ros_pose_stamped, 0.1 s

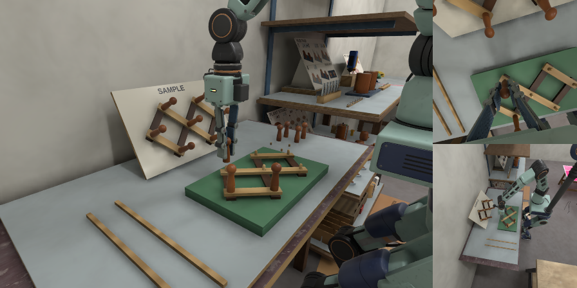R 399 253 835, 0 -1 -100, 1 -100 1, 19. Base. Camera 25 705 1073, 63 -69 -36, -74 -67 0
pose: {position: {x: 0.3994, y: 0.2531, z: 0.8346}, orientation: {x: 1.000, y: 0.005, z: 0.002, w: 0.003}}
gripper: {position: 0.0189}
base: {forward: 0.0000, left: 0.0000, turn_left: 0.000}

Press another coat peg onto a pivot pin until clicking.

pose: {position: {x: 0.4000, y: 0.2526, z: 0.8315}, orientation: {x: 1.000, y: 0.005, z: 0.002, w: 0.001}}
gripper: {position: 0.0000}
base: {forward: 0.0001, left: 0.0000, turn_left: 0.000}
